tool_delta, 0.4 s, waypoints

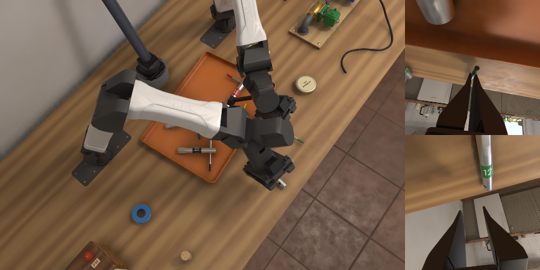R 92 878 241, 43 78 -46, 74 -2 67, 32. L 128 921 416, 51 78 -35, 57 0 82, 5. Camera 947, -8 92 39, 100 9 0

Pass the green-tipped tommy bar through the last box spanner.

R504513506500500499500 L521511408521495493495
